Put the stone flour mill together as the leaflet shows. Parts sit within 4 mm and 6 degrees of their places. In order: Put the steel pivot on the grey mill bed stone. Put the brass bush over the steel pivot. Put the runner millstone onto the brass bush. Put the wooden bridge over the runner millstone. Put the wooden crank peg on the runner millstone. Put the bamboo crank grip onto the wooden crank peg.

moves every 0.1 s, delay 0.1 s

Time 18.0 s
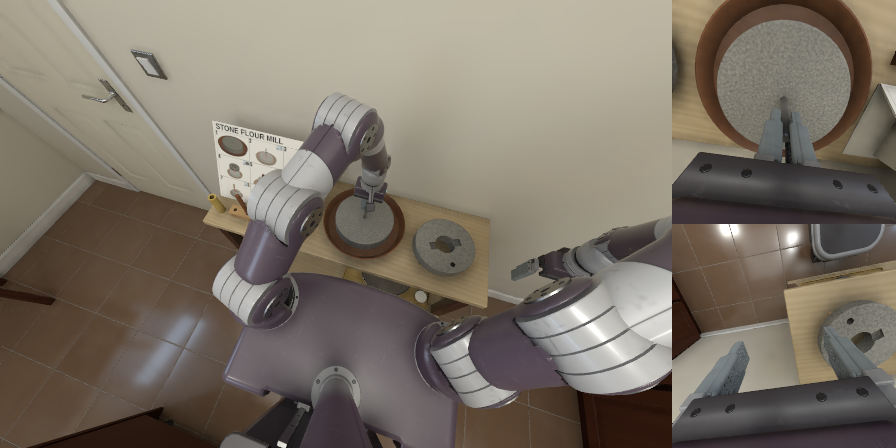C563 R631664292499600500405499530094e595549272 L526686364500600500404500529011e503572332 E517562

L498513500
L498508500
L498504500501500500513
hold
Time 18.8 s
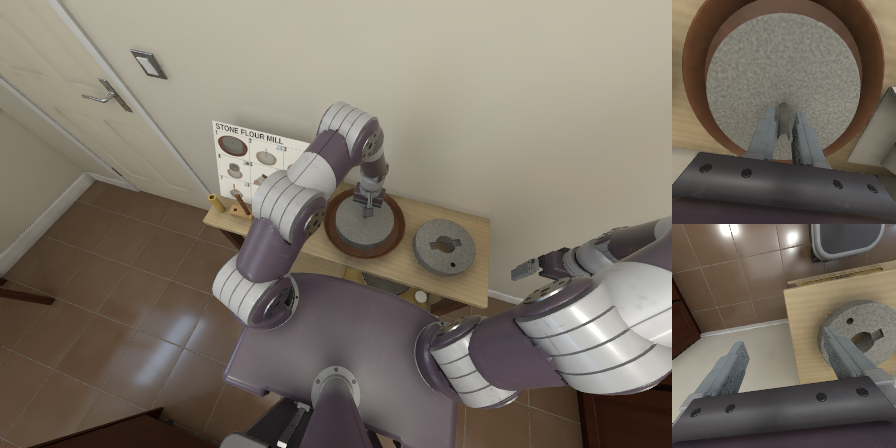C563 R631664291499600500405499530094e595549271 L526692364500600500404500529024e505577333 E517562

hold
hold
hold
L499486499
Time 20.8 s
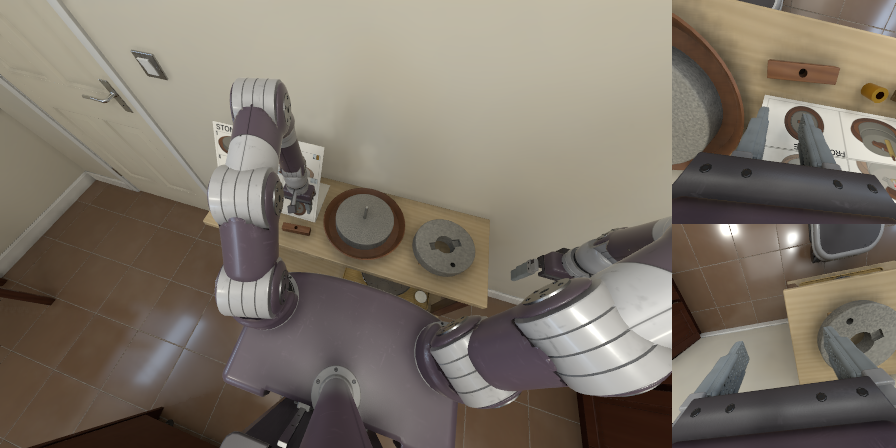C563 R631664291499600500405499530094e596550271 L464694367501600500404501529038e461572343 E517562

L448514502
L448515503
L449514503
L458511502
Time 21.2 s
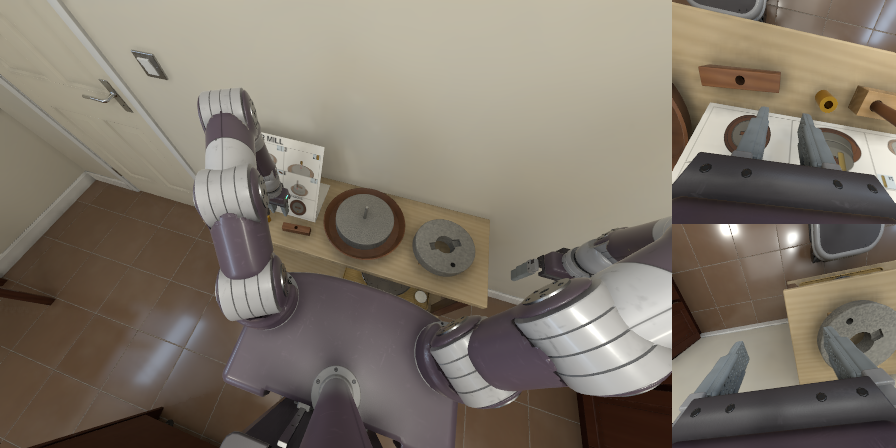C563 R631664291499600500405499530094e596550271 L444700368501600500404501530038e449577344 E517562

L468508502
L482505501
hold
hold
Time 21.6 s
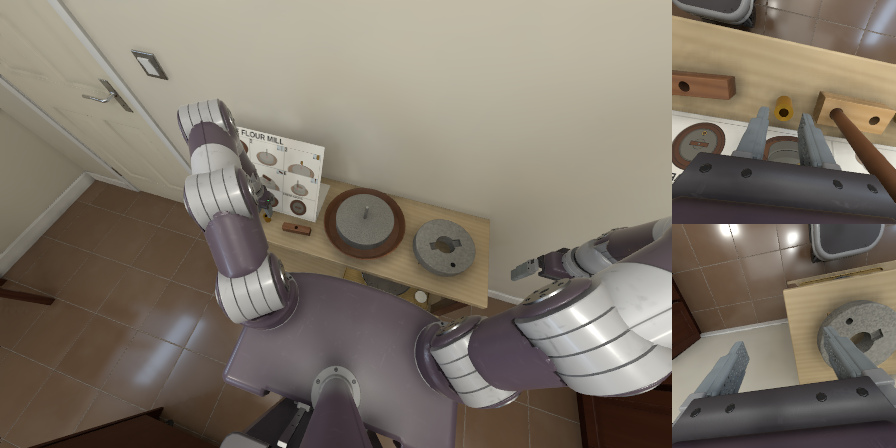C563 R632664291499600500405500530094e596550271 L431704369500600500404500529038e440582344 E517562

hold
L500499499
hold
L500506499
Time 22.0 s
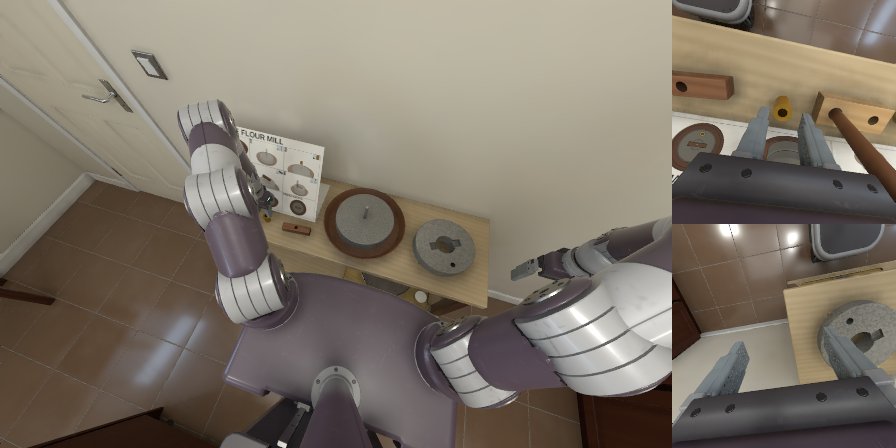C563 R631664291499600500405499530094e596550271 L430704369500600500404500529038e439582344 E517562

L501518500
L501524500
L500523499
L500515499
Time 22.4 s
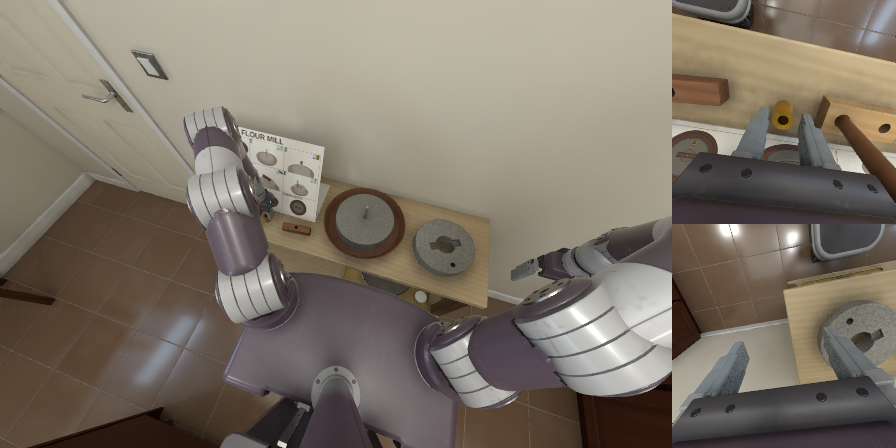C563 R631664291499600500405499530094e596550271 L431712369500600500404500529038e439590346 E517562

L500506499
hold
hold
L500499499500500500462
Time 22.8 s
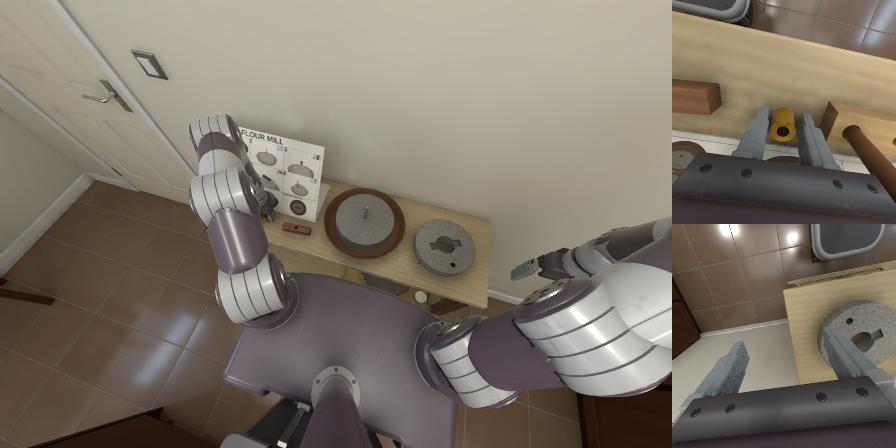C563 R631664291499600500405499530094e596550271 L431715369500600500404500529038e439592346 E517562

hold
hold
hold
hold
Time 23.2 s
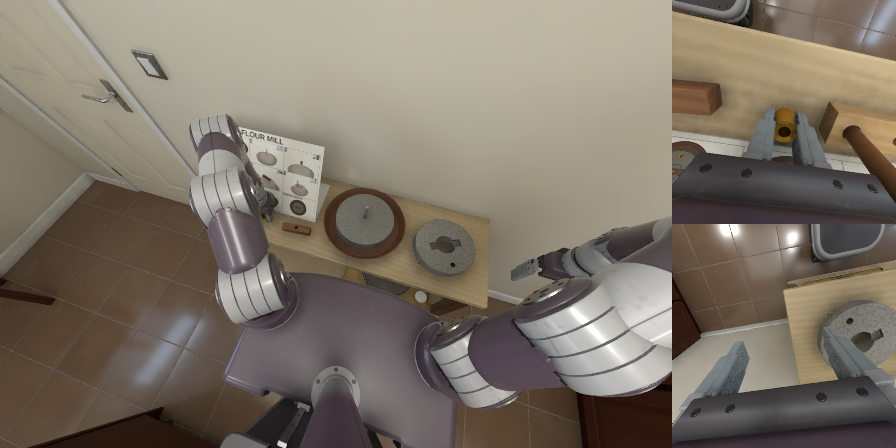C563 R631664291499600500405500530094e596550271 L431715369500600500404500529025e439592346 E517562

hold
L503490499
L510480499
L525477498
L540479496
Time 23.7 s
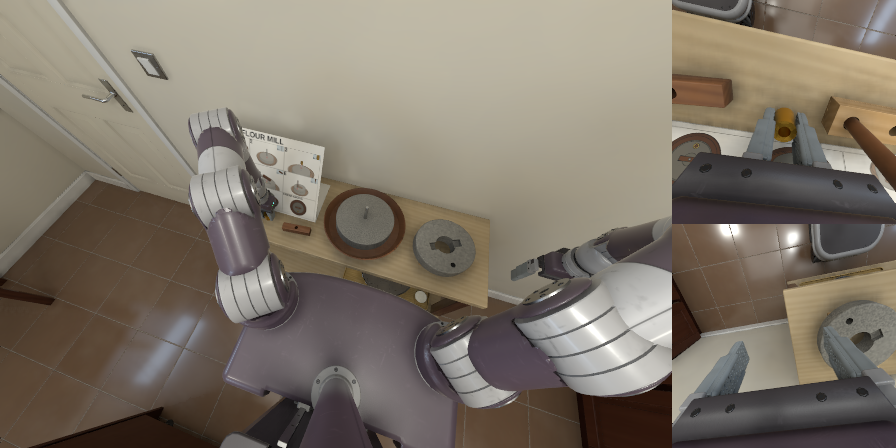C563 R632664291499600500405500530094e596550271 L434710369500600500404500529026e441588346 E517562

L548479496
L550478496
L551478496
L551478496
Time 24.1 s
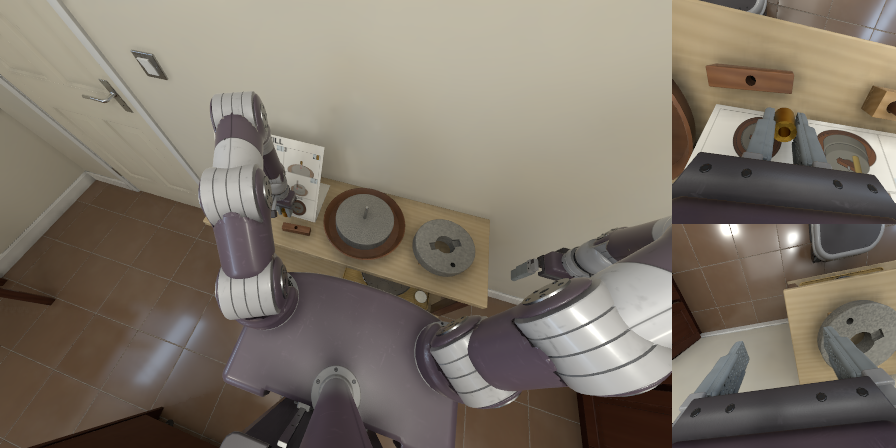C563 R631664291499600500405500530094e595550271 L454701367499600500404499529026e455579345 E517562

L551478496
L551478496
L551479496
L551478497
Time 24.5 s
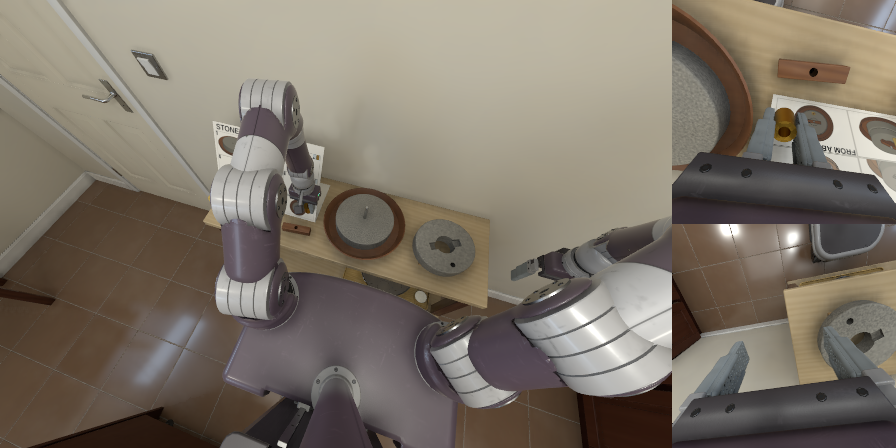C563 R631664291499600500405500530094e595550271 L476692366499600500404499529026e471570341 E517562

L552478497
L551479496
L551478497
L550478497
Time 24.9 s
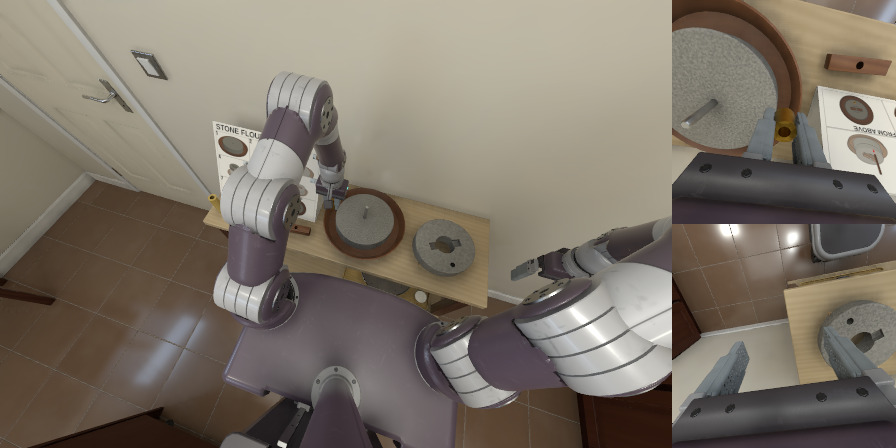C563 R631664291499600500405500530094e595550271 L499682365499600500404499529026e485565335 E517562

L550478497
L549479497
L541482497
L531487498
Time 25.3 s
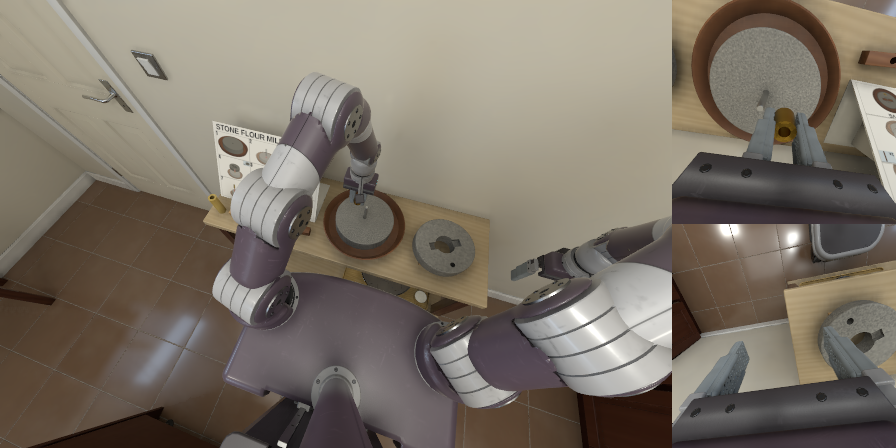C563 R631664291499600500405499530094e595550271 L520674364499600500404499529026e496562328 E517562

L517492499
hold
hold
hold
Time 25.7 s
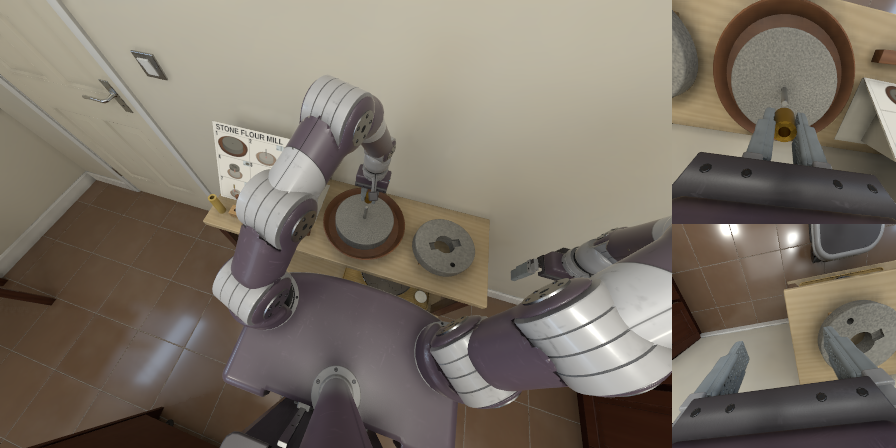C563 R631664291499600500405499530094e595550271 L527671364500600500404500529026e500561326 E517562

hold
hold
L499510499
L498521499
L498522500
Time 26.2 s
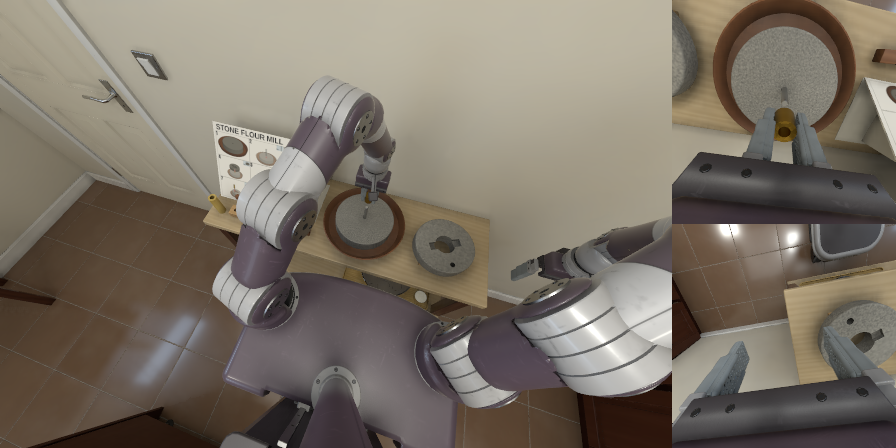C563 R631664292499600500405499530094e595550271 L527673364500600500404500529026e500563327 E517562

L498518500
L499512499
L499508498
L499505499
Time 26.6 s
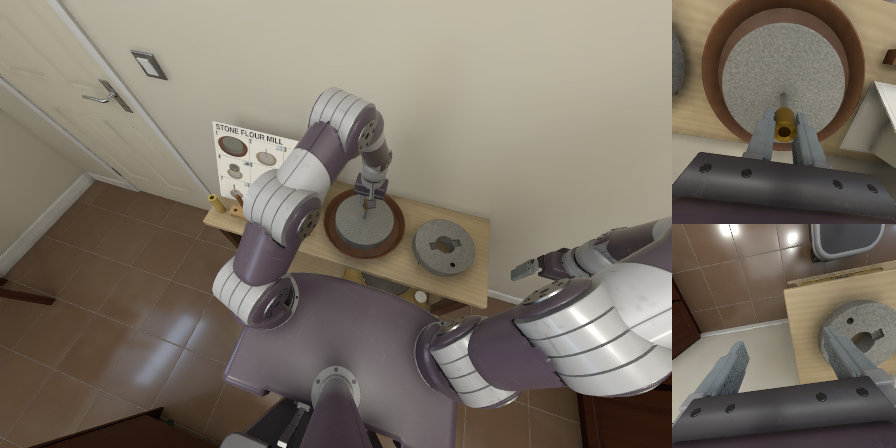C563 R631664291499600500405499530094e595550271 L526681363500600500404500529026e502568329 E517562

L499504500
L498502499
L498500499
hold
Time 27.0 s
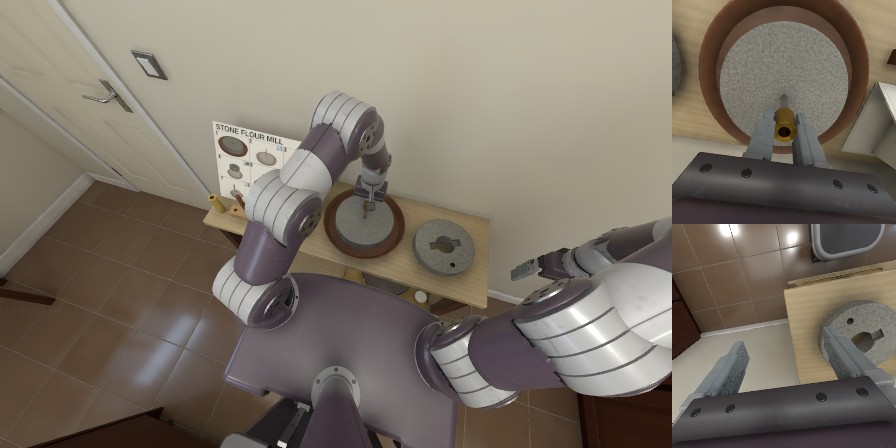C563 R631664291499600500405499530094e595550271 L526684364500600500404500529026e503570330 E517562

L499499499
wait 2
L499509499
L499519499
L498526500
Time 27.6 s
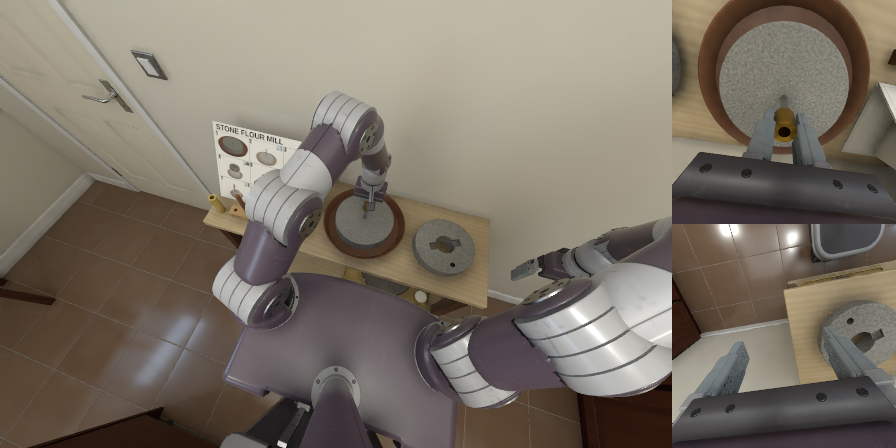C563 R631664291499600500405499530094e595550271 L526685364500600500404500529026e503571331 E517562

L499528500
L499526499
L499520499
L498510499
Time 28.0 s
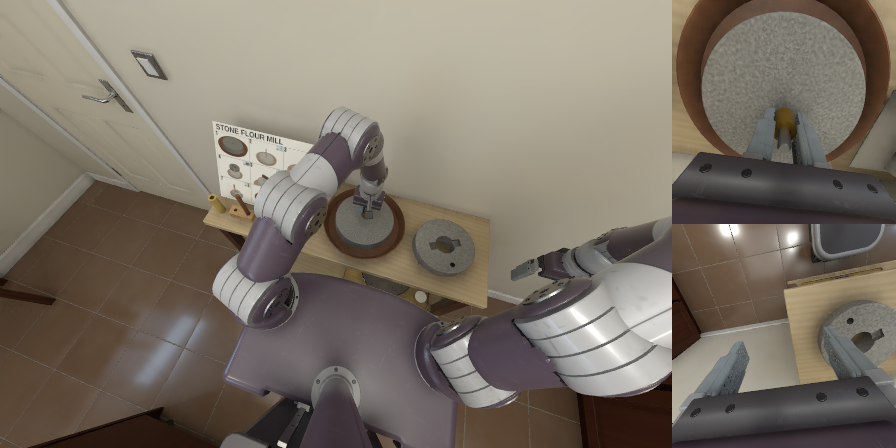C563 R631664291499600500405499530094e595550271 L526698363500600500404500529025e506582334 E517562

L498504499500500500513
hold
hold
hold
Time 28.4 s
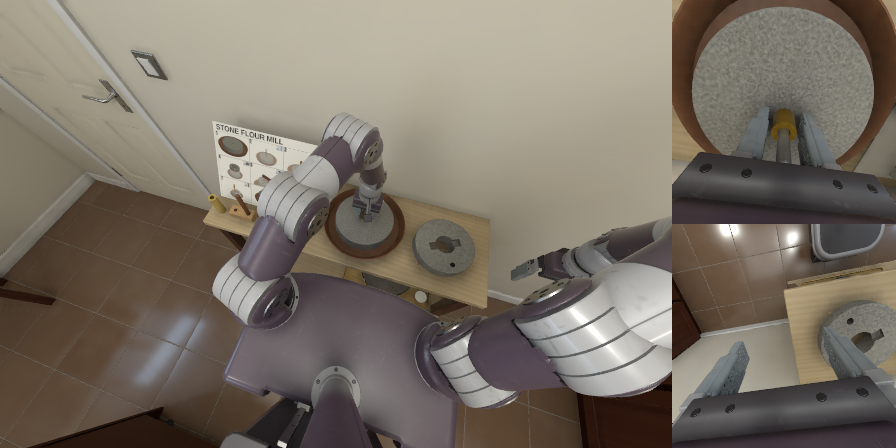C563 R631664291499600500405499530094e595550271 L526701363500600500404500529038e506583335 E517562

hold
hold
R495505509500497500495 L499487499
R492513521500494500500 L499473499
R489520531500492500500 L499463500
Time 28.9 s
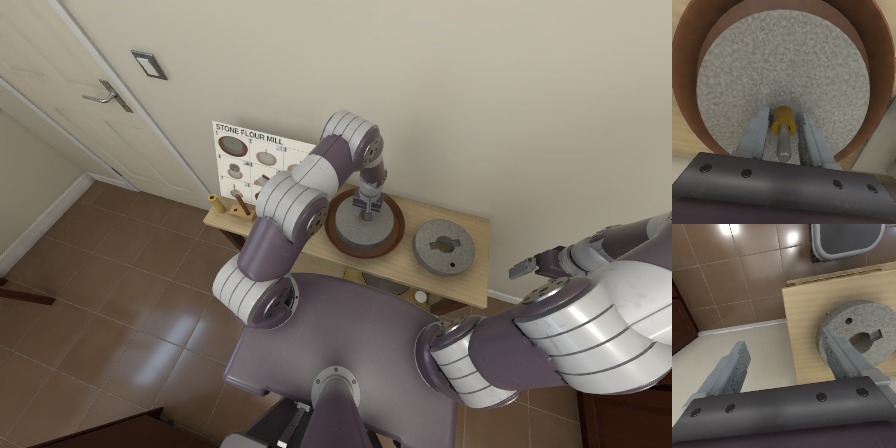C563 R630666295499600500404499527089e595551273 L526697363500600500404500529038e506582335 E517562

R486524538501490500500 L500457500
R484527542501489499500 L504454498500497500500
R484527542501489499500 L509459493500494500540
R484527542501488500500 L520475486500492500540
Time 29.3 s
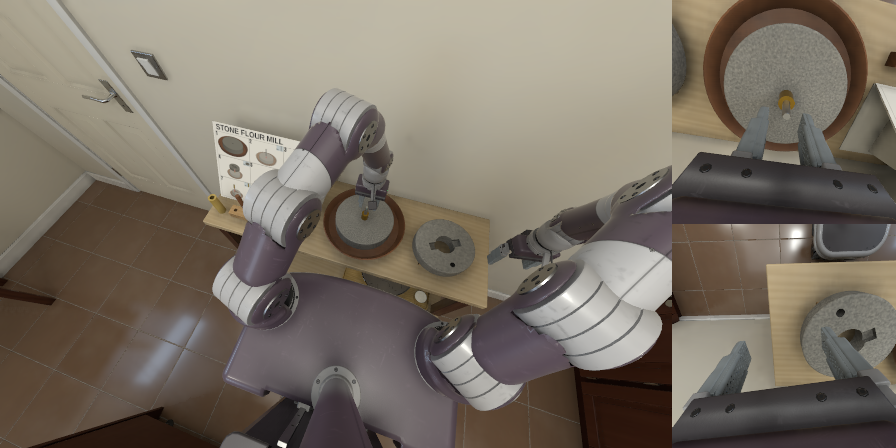C563 R625677311500600499401500513089e597559284 L528679363500600500404500526041e503568329 E517562

R485526541501489500500 L531494480499492500534
R485527542501489500500 L538508476499492500500
R486526541501489500500 L540516475500491500500
R488521534501491500500 L540519475500491500500
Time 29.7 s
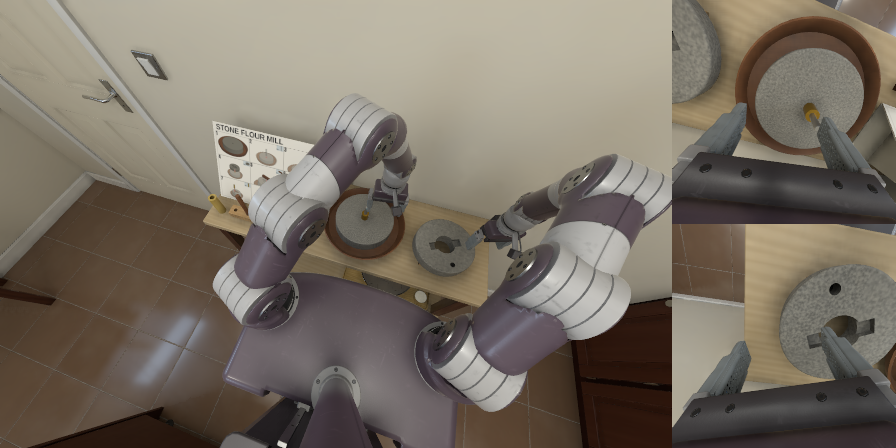C563 R618691331499600499400499494089e594574301 L544679353499600500401499513090e512568321 E517562

R490515524501493499500 L540519474500491499500
R493507512 L539520474500491499500
R497501503501499500500 L539519474500491499500
L540519474500491499500
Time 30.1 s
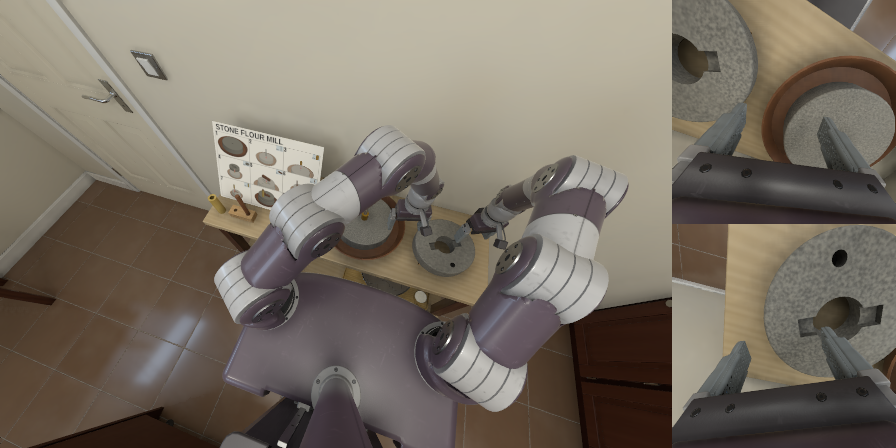C563 R616695338500600499401500488089e593579305 L559686344499600500400499501090e520576317 E517562

L539519475500492499500
R499499500 L532516480500493499500
L523512485500495499500
L512506491500497499500
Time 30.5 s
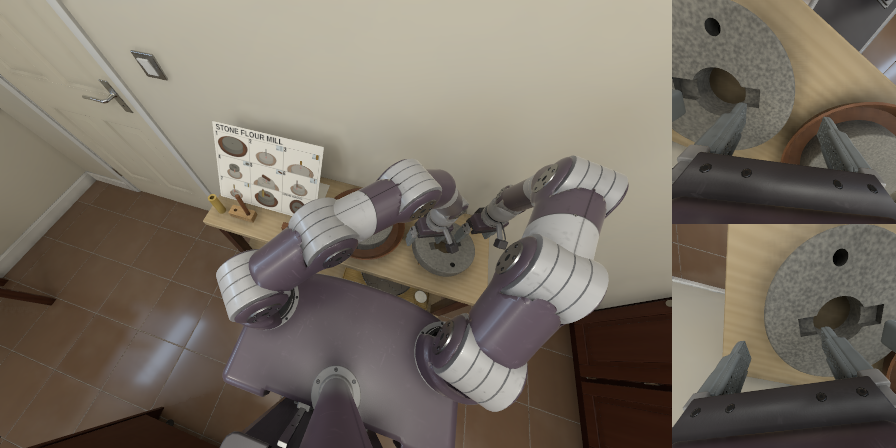C563 R615695338500600500401500488089e592579306 L574694334499600500401499489090e530588311 E517562

hold
hold
hold
hold
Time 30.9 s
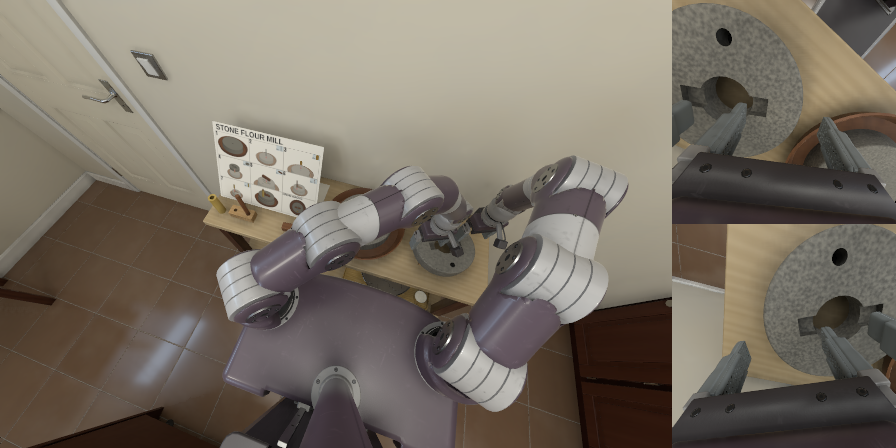C563 R616695338500600500401500488089e593579305 L577695333499600500401499487090e532590310 E517562

hold
R499498499
hold
R498498499
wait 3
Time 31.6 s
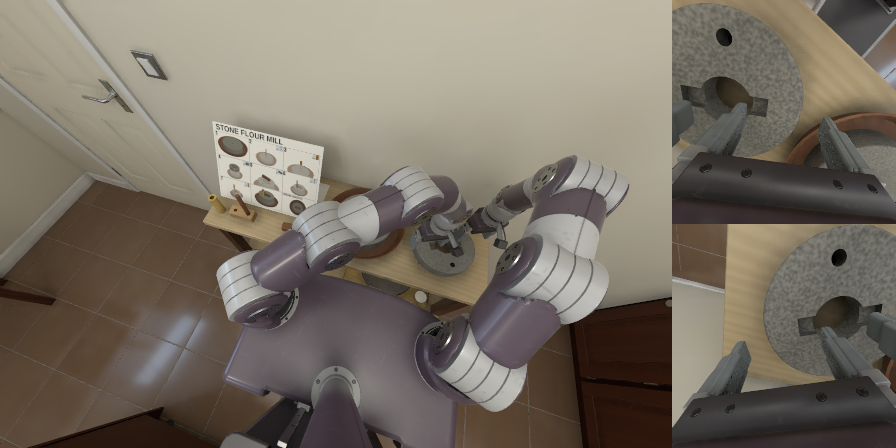C563 R615695338500600500401500488089e592579305 L577695333500600500401500487090e532590310 E517562

R495511498 L503510501
R492524496 L507521502
R493531497 L505528502
R497531499 L502529501500499499500
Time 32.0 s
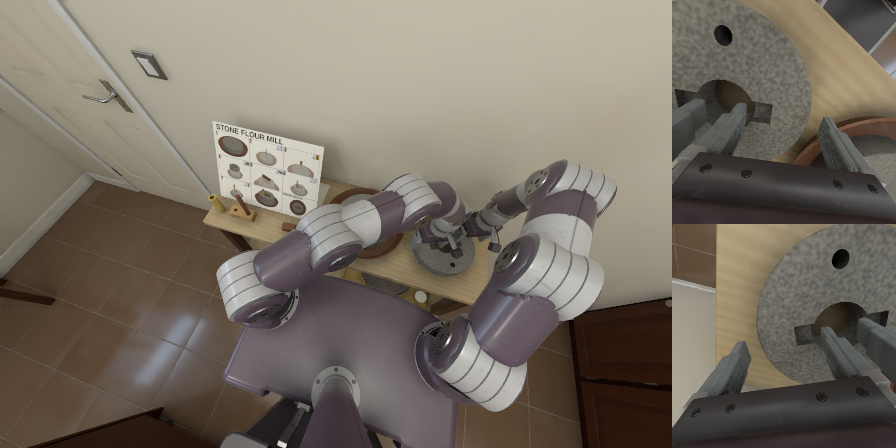C563 R613704337500600499401500488089e593585308 L579703334499600500401499487090e533599310 E517562

R498526499 L500526500
R499518499 L499518499
R498510499 L498509498
hold
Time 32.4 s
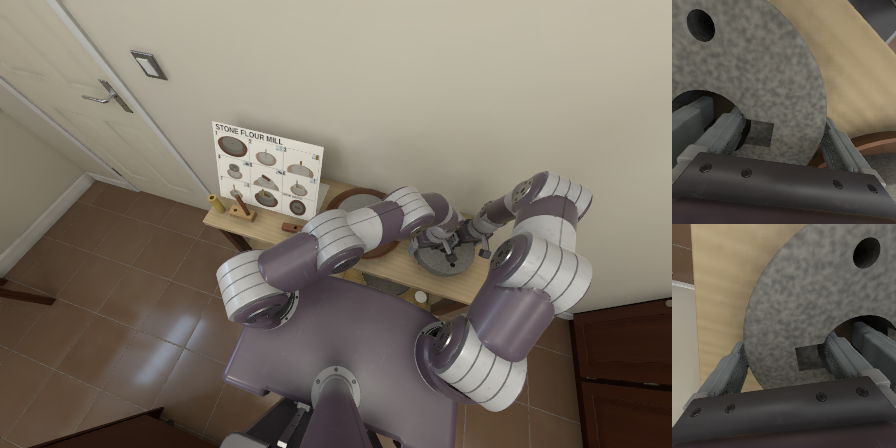C563 R613712337500600499401500488089e594592309 L579711334500600500401500486090e533606311 E517562

hold
R499498500501500500460 L499499500500500500460
R499498500501500500460 L499499500500500500460
R499499499500500500460 L498499499500500500460
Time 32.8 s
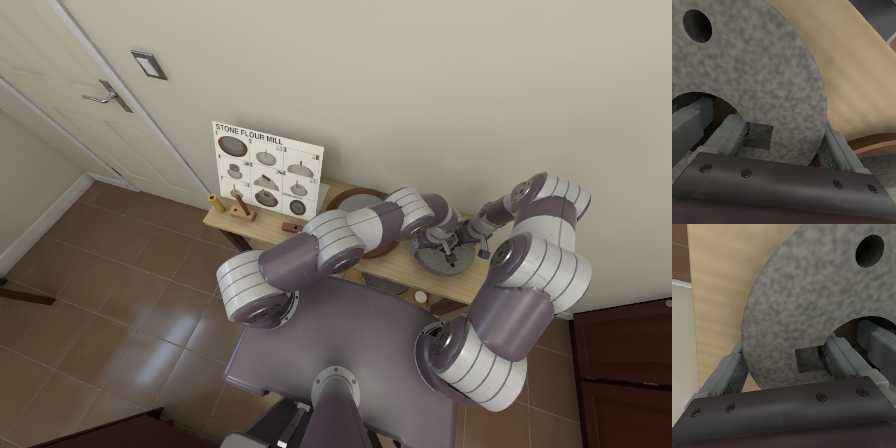C563 R613713337500600500401500488077e594593309 L580711334500600500401500487077e534607311 E517562

R500499499500500499490 L498499499500500500490
R500499499500500499490 L498499499500500500490
R500499500500500499490 L498499500500499500490
hold
hold
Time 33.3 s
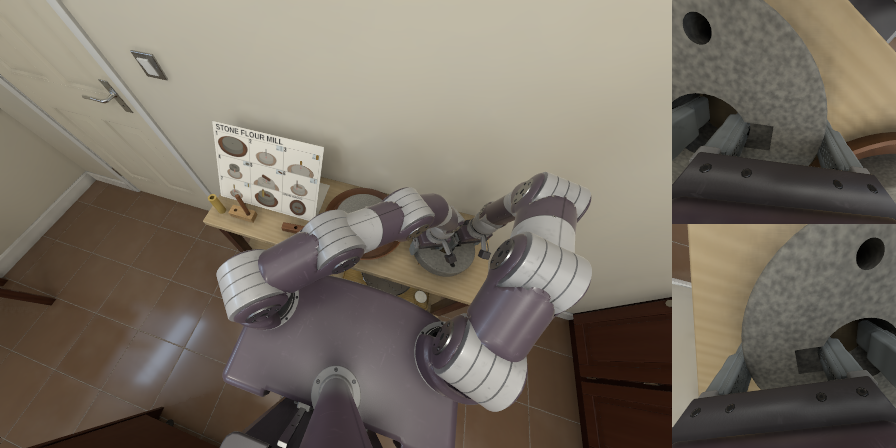C563 R613713337499600500401499486076e594593309 L580711334500600500401500488077e534607311 E517562

L498499500
hold
hold
R500493500500501499500 L498493500
R500485500 L498486500
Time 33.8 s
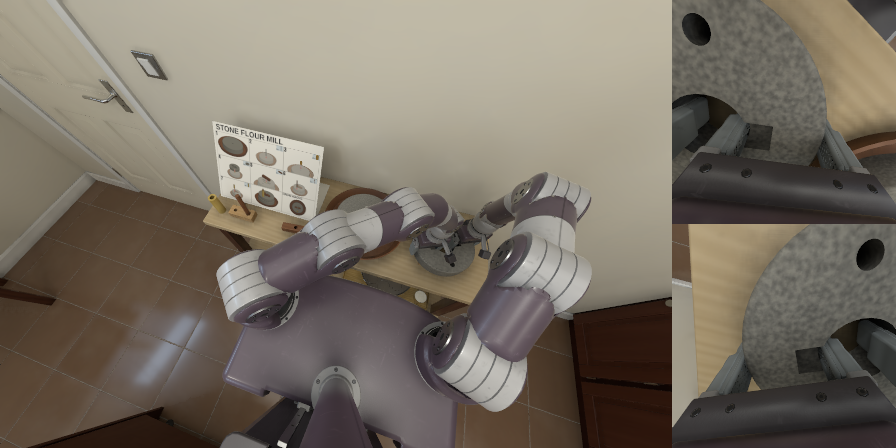C563 R613712337499600500401499486076e594593309 L579711334500600500401500488077e533607311 E517562

R499474499501502499500 L498474501501499500500
R499463498501503498500 L498463501501501500500
R499458496500505498500 L498457501501502500500
R497453497500505499500 L496458503501503500500
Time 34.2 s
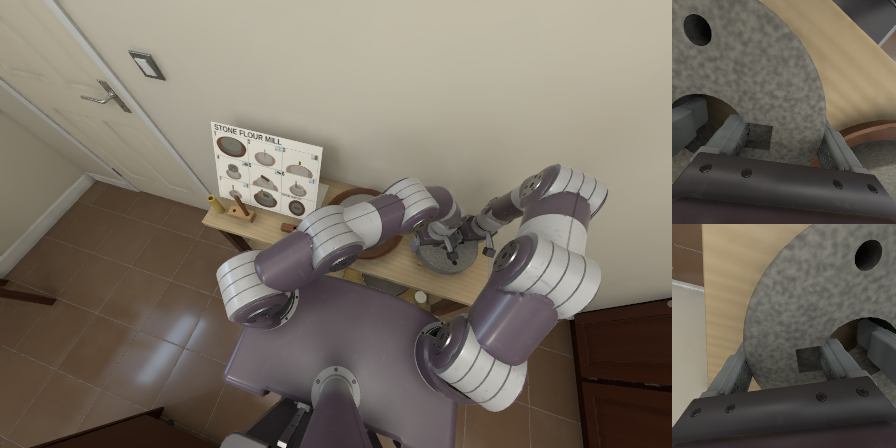C563 R612704335499600500401499489075e592586306 L578703333500600499400500491077e532599309 E517562

R489456501500506499500 L489455508501503500500
R478461505500506500500 L479459512500504501500
R468468508500507499500 L469468516500504501500
R461475510500507499500 L463474519501504500500
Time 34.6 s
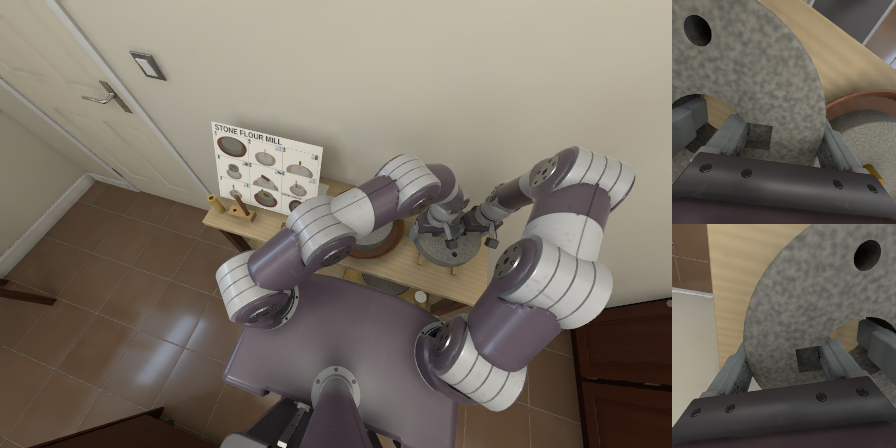C563 R604688337500600500400500499075e584571304 L570688338501600499400501500077e525582312 E517562

R457477511500507500500 L459475520501505501500
R458477510500507500500 L460475520501505501500
R459477510500507499500 L462476519501505501500
R458479509500507499500 L462477519501505501500
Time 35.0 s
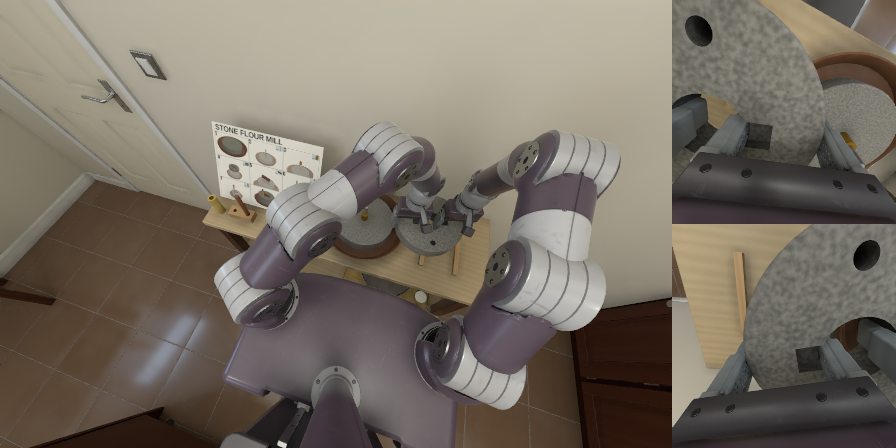C563 R588681342500600500400500509075e573565304 L553681346501600499401501510077e516571317 E517562

R458480510500507500500 L461478520502505501500
R457482511500507500500 L461480520502505501500
R456486511500506499500 L461484520501504501500
R455489511500506499500 L460488520501504501500
